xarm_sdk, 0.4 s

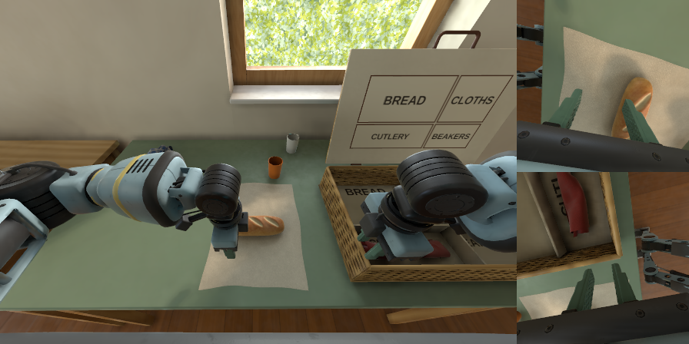R 343 -241 147, 0 -1 -100, -100 -1 0, 28. L 381 68 88, 1 0 -100, 100 1 1, 62. Base. Head 0 45. Camera 188 0 530, 71 0 -70, 0 -100 0
right.set_servo_cartesian([343.5, -240.8, 147.2, -179.8, -0.7, -89.2])
right.set_gripper_position(216)
left.set_servo_cartesian([381.0, 68.1, 87.9, 179.7, -0.1, 90.9])
left.set_gripper_position(477)
base.move(0.0, 0.0, 0.0)
head.move(0.1, 44.8)

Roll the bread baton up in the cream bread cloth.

right.set_servo_cartesian([322.7, -171.4, 132.9, -179.9, -0.7, -89.3])
right.set_gripper_position(193)
left.set_servo_cartesian([351.2, 88.6, 81.2, 180.3, -0.1, 90.9])
left.set_gripper_position(431)
base.move(0.0, -0.1, 0.0)
head.move(0.1, 44.9)
